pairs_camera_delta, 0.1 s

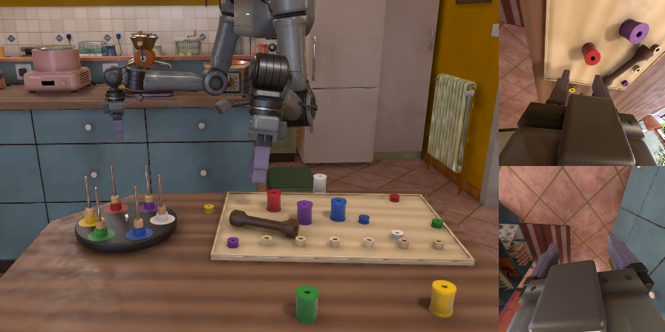R -482 -122 1675, 1 95 31, -28 -30 91, 94. L 17 18 926, -11 99 13, 9 14 -99, 45. Base. Camera 1247, -1 -95 -31

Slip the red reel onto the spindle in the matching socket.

R: position x=+0 y=+0 z=+0 | L: position x=+10 y=+4 z=-4 rotation rx=+4.3 ry=+2.4 rz=-2.6 | base forward=+0 left=+0 turn_left=+0.0
